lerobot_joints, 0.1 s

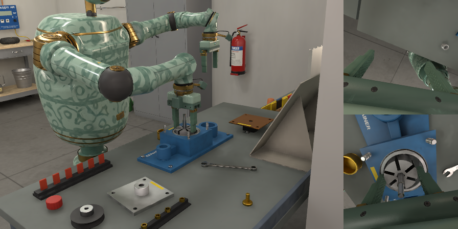R joints 84 24 -86 102 -138 111 -29, 446 -69 85, 0 0 -100, 94 -34 0, 64. L joints 124 71 -110 113 136 -112 68, 420 362 212, 0 0 -100, -17 -99 0, 103. Torso joints 330. Base. Camera 822 -1116 491, -36 88 -31, 93 36 -4
{"right_j1.pos": 84.2, "right_j2.pos": 24.4, "right_j3.pos": -86.2, "right_j4.pos": 102.4, "right_j5.pos": -138.2, "right_j6.pos": 110.9, "right_j7.pos": -28.9, "right_grip.pos": 58, "left_j1.pos": 123.7, "left_j2.pos": 71.1, "left_j3.pos": -109.8, "left_j4.pos": 113.4, "left_j5.pos": 136.2, "left_j6.pos": -112.0, "left_j7.pos": 67.9, "left_grip.pos": 94, "t1.pos": 330.2, "forward.pos": 0.0, "left.pos": 0.0, "turn_left.pos": 0.0}

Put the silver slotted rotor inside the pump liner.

{"right_j1.pos": 84.1, "right_j2.pos": 24.5, "right_j3.pos": -86.1, "right_j4.pos": 102.4, "right_j5.pos": -138.0, "right_j6.pos": 110.9, "right_j7.pos": -28.8, "right_grip.pos": 48, "left_j1.pos": 123.7, "left_j2.pos": 71.1, "left_j3.pos": -109.9, "left_j4.pos": 113.5, "left_j5.pos": 136.2, "left_j6.pos": -112.0, "left_j7.pos": 67.9, "left_grip.pos": 94, "t1.pos": 330.4, "forward.pos": 0.2, "left.pos": 0.0, "turn_left.pos": 0.0}
